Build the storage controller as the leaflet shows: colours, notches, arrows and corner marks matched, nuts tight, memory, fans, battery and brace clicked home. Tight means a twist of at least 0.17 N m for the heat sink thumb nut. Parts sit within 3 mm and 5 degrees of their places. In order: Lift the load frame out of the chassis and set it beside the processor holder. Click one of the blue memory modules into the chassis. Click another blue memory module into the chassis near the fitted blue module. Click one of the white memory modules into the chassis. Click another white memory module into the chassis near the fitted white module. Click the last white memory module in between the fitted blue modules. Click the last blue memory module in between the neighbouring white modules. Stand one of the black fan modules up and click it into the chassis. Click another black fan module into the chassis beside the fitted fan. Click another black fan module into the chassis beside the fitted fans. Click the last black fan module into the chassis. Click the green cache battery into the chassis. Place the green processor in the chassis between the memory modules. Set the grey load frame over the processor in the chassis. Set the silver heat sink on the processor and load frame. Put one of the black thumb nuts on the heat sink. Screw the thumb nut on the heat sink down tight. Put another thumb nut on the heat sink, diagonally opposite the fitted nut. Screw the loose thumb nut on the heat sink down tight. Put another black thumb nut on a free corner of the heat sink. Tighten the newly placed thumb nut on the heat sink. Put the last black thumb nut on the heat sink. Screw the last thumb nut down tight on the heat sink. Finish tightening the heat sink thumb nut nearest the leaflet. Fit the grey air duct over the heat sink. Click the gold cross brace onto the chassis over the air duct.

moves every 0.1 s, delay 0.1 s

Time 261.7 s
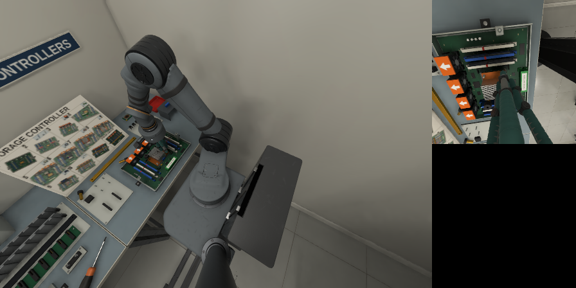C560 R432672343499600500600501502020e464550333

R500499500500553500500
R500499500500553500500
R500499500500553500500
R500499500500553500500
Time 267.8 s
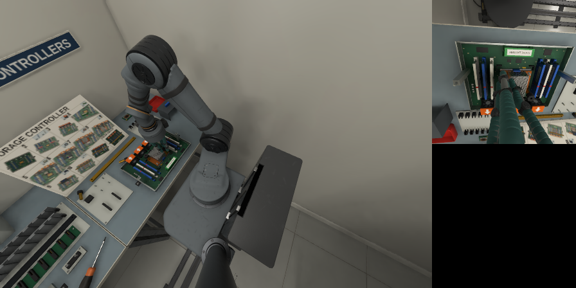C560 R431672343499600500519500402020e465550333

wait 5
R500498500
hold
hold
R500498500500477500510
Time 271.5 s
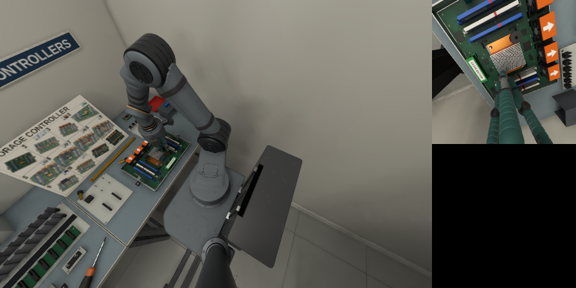C560 R431672343499600500407499537020e463549333

R500500499500553500500e504502499
R500500499500553500500
R500500499500553500500
R500500499500553500500
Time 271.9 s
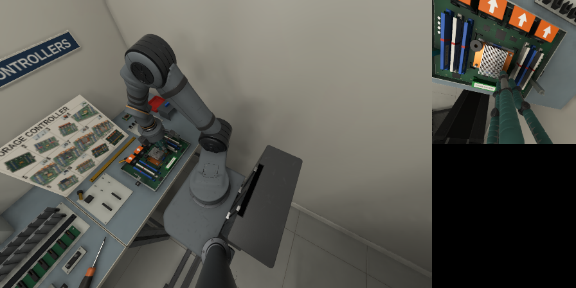C560 R431671343499600500464500593020e464549333

R500500500500552500500
R500500500500553500500
R500500500500554500500
R500500500500553500500
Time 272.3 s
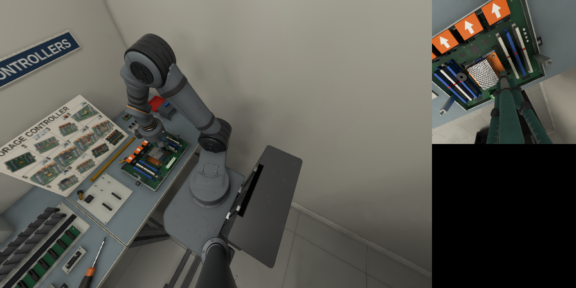C560 R431671343499600500533500594020e464549333

R500500500500552500500
R499500500500553500500e502503500
R499500500500554500500
R500500500500553500500
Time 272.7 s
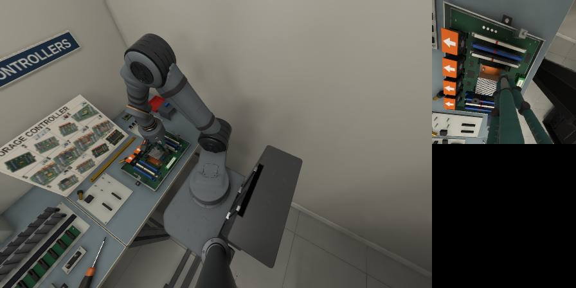C560 R431672343500600500595500532020e464550333

R500499500500554500500
R500500501500555500500
R500500500500555500500
R501500500500555500500
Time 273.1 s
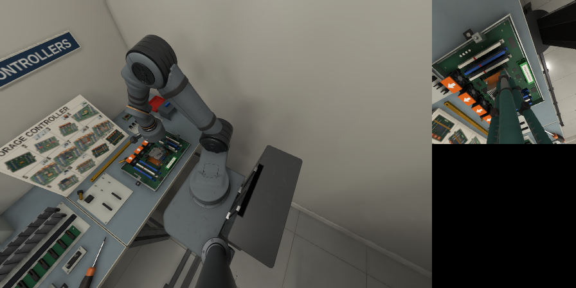C560 R431672343499600500589501455020e465550333

R501500499500556500500
R500499499500557500500e504502499
R499499500500553499500
R500499501499533499500
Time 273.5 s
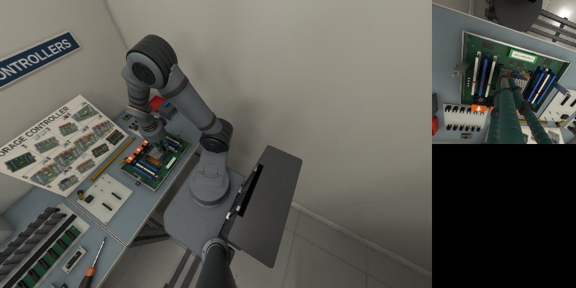C560 R431671343499600501539501408020e465550333

R501500500499513500500
hold
hold
R500499499500515500500
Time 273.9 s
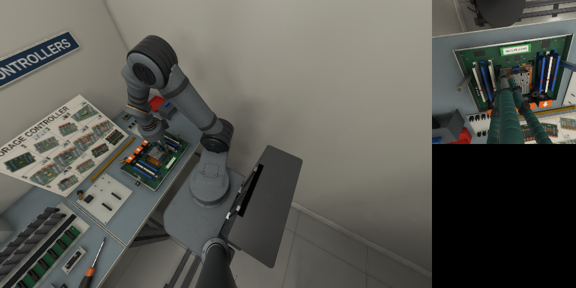C560 R431671343499600500510500401020e465550333

R500499499500527500500
R500499499500521500500
hold
hold
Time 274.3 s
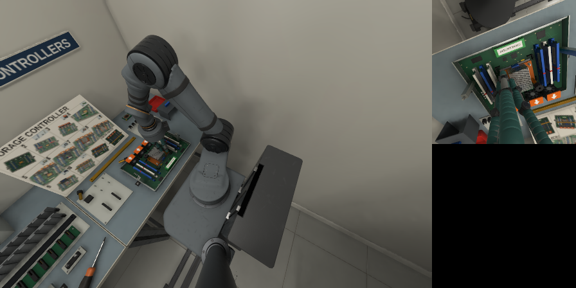C560 R431671343499600500486500401020e465550333

hold
R499499500500501500510
hold
R499500501500500500500
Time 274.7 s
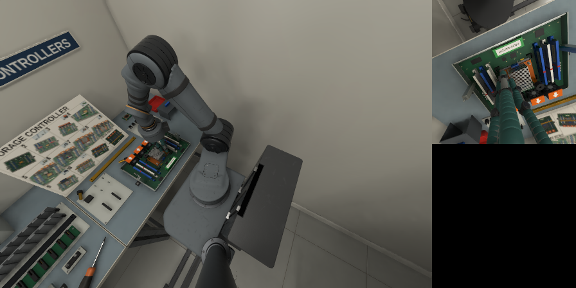C560 R431671343499600500484500401025e465550333

hold
R501500500
hold
hold
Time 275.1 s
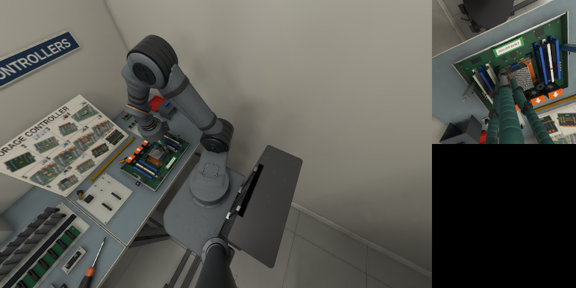C560 R431671343499600500484500401030e465550333

hold
hold
hold
R500501500
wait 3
R500494500
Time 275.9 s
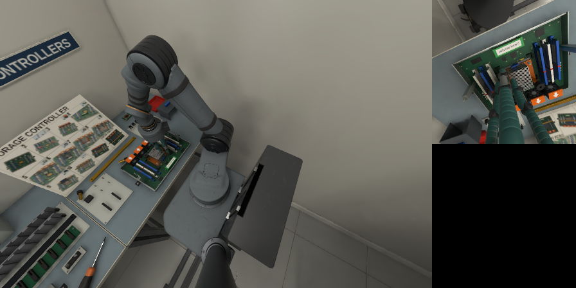C560 R431671343499600500484500401030e465550333

R498488500500499500500
R491486498500491500500
R481488496500482500500
R471493494500473500500
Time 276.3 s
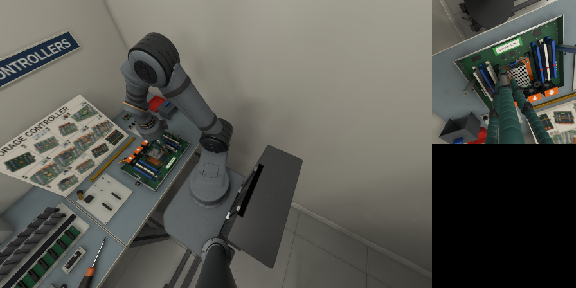C560 R428666342499600500493500400030e465548331

R464498493500467500500
R462501493500465500500
R462500493500465501500
R462500493500464501500
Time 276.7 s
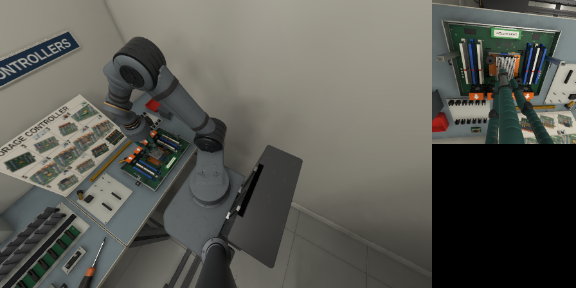C560 R415665340500600500536500407030e457550331

R463500493500464501500
R462500492500464501500
R462500492500465501500
R462500493500465501500
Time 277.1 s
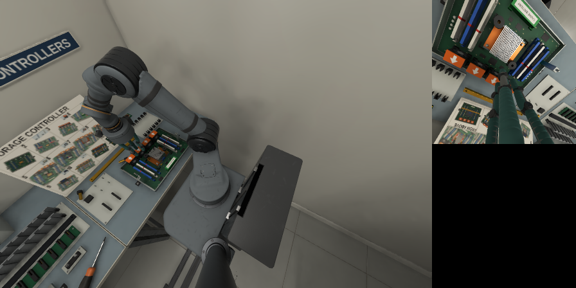C560 R396665336500600500583500445030e441556328

R462500493500464501500
R462500493500464501500
R462501493500465502500
R463506493500465502500
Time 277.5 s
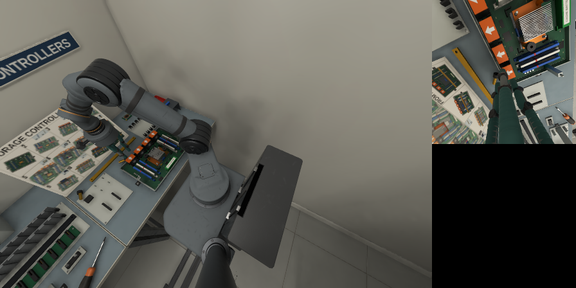C560 R379665333500600499600500496030e428562326

R467512494501468501500e474522495
R476522496501477501500
R487530497500487501500
R495526499
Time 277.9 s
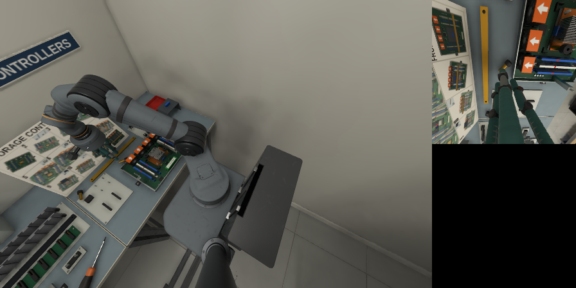C560 R367673331499600500593501536030e418572325

R499516500
R501507501500500501500
R501502500
hold
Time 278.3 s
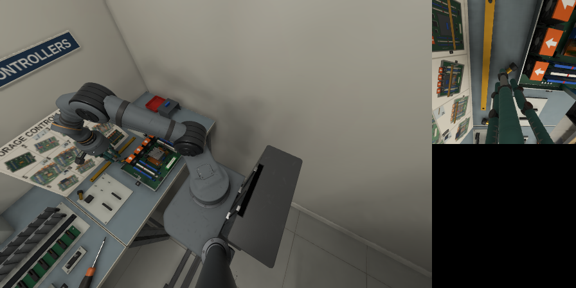C560 R366679330499600500592501539030e417574325

hold
hold
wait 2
R500507500
R500513500
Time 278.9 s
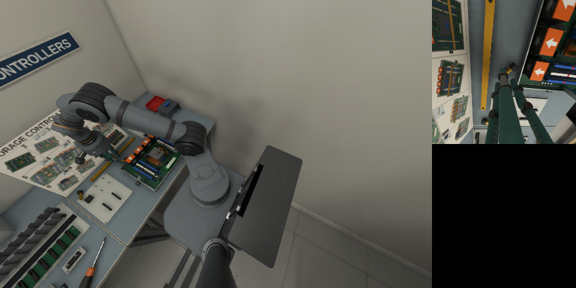C560 R366679330499600499592501539030e417574325

R499515500
R499513501
R500508500
R500503500500501501479
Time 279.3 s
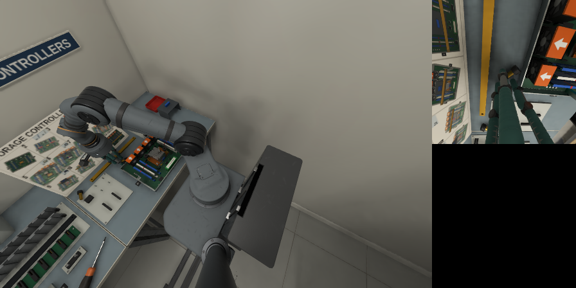C560 R366685330499600499592501539030e415578325

hold
R500500501500500500500
hold
R500501500
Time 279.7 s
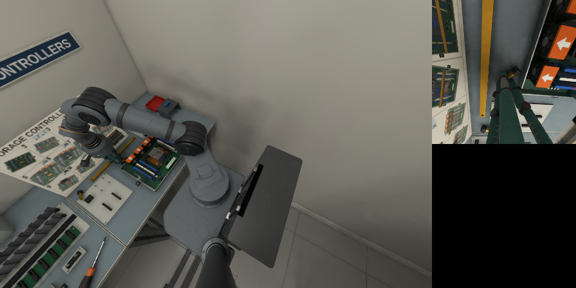C560 R366686331498600499592502538016e415578325

hold
hold
hold
hold
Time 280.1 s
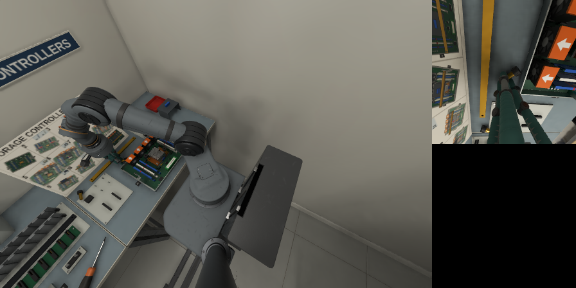C560 R366686331498600500592502538015e415578325

R500495500
R501490501500499500500
R504488508500492500500
R507490516500485499500
R509496522500480499500
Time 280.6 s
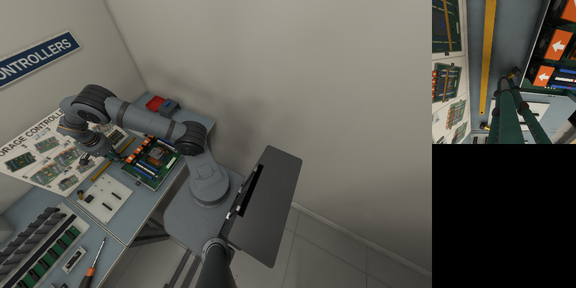C560 R367683332498600500590502543015e416576326

R508502522500480499500
R505507514500487499500
R502510505
R500509500501499500500
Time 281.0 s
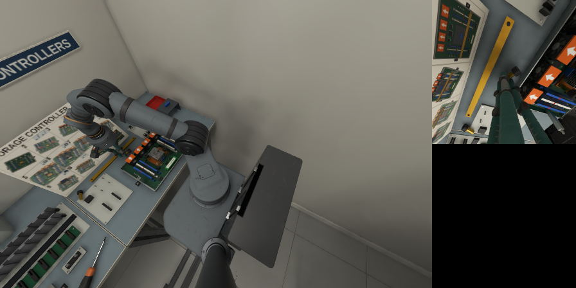C560 R370683340500600499576501565015e418576331

R500505499
R500504500
R500504500
hold
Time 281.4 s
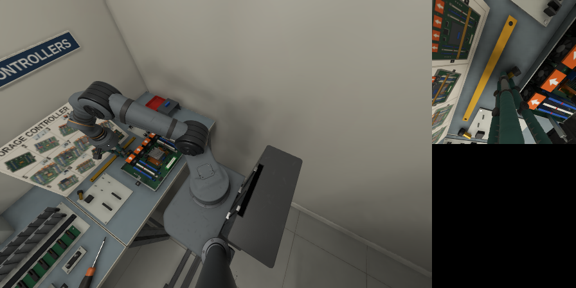C560 R370686340500600500576500566015e417578331

hold
R500502500500500500510
hold
hold
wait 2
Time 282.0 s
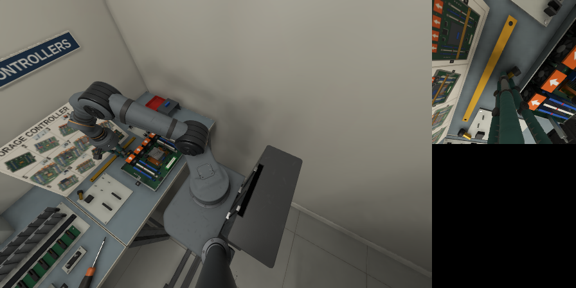C560 R370686340500600500576500565015e417578331

hold
hold
R500500500
hold
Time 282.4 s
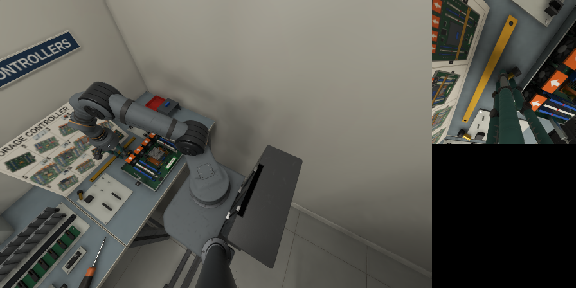C560 R370686340500600500576500565025e417578331

hold
R500494500
R500487500500500501509
R502476502498500503500
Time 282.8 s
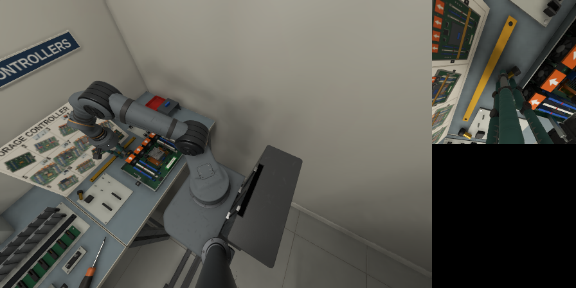C560 R370685340500600500576500565025e417577331

R505470504494500506500
R512476508486500514500
R517487513480500521500e558493539
R518496517479500524500e556507543
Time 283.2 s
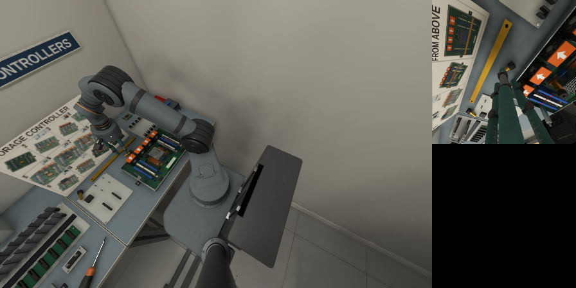C560 R375674344480597483573526563034e436569341

R515503515482500521500e543518537
R506509508489500513500e523517523
R500512502e506512509
R499509500
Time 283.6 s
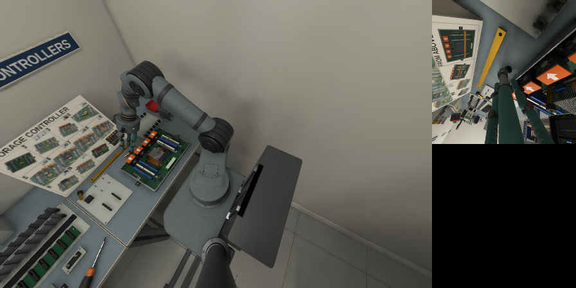C560 R379677347462587467565550557034e446574350

hold
hold
hold
hold
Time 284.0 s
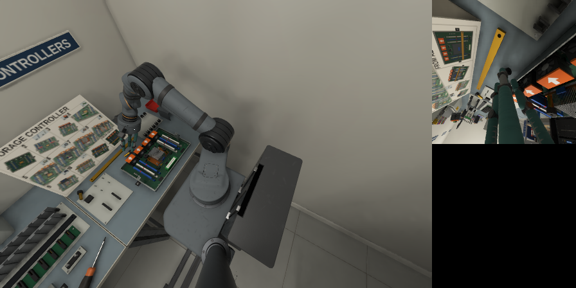C560 R379678348462586467565550557034e446575351

hold
hold
R498506498500501500500
R496513496
R495515495500501500500
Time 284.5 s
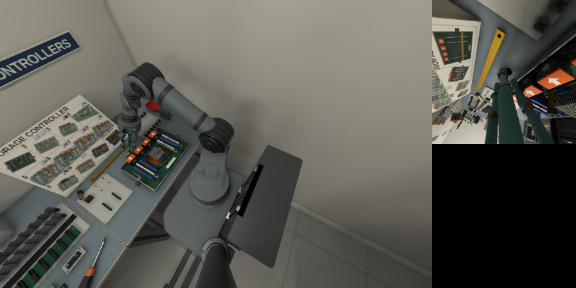C560 R379679347462586467566550556034e446576351

R495513495
R497508497500501500500
R499502499500501500485
R500500500
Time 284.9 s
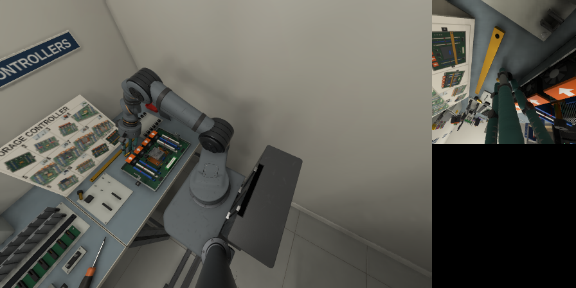C560 R377684345462586468567550555034e443580350

hold
R500501500
hold
hold
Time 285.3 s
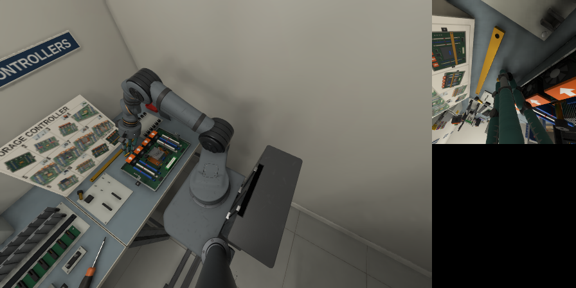C560 R377684345461587468567550555025e443580350

hold
R500501500500500500504
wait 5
R500494500
R500486500
R502475500500501498500
